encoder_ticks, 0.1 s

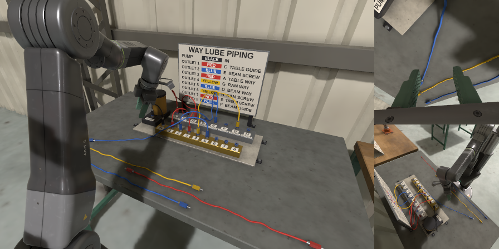R joints -21 33 67 23 79 51, 557 217 970, -11 37 -92, -58 -78 -24, 44. Torso joints 350. Base. Camera 27 -307 1356, 74 42 -53, 49 -87 0
1812,2427,2813,2313,2945,2626,44,350,0,0,2048

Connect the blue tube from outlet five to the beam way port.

1795,2445,2798,2393,2972,2699,44,350,0,0,2048
